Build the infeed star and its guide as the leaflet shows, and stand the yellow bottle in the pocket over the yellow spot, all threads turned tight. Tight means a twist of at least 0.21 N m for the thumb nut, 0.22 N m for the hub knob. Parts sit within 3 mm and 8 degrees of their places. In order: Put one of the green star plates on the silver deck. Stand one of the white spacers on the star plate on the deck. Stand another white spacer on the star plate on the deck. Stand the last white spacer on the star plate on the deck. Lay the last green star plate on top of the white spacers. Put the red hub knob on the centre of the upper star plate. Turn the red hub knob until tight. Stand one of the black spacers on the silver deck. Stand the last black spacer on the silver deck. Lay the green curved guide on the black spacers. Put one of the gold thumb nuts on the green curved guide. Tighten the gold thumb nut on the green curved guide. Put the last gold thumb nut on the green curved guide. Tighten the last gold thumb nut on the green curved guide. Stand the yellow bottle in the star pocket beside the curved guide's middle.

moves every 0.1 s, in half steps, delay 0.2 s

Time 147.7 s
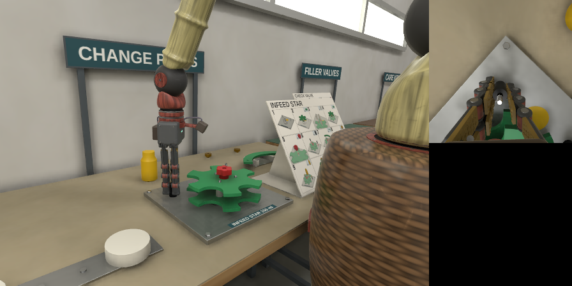C513 R473574413499600500509500600019e522415388

hold
hold
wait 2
R502472499
R504444502500502500527
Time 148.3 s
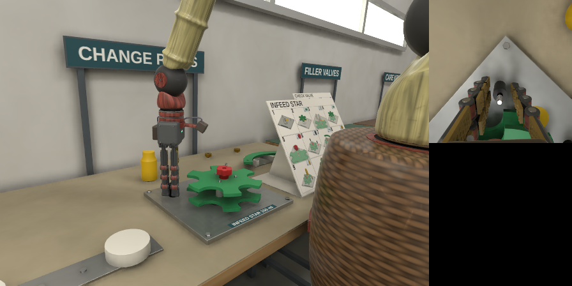C513 R473574413499600500509500600035e522415388

R511412514500518500500
R526402531500538500500
R547414561500554500500
R565444587500562500500
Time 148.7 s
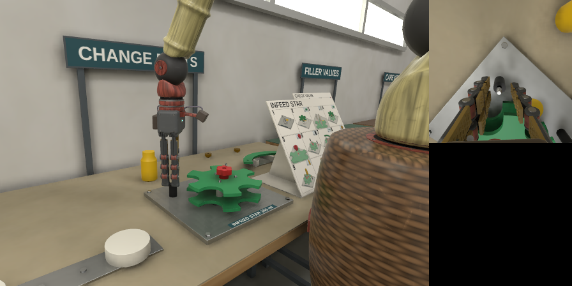C513 R473567413499600500511500599035e527408386

R576474601499570498500
R578492604499574498500
R581504605499576498500
R583506604502578499500
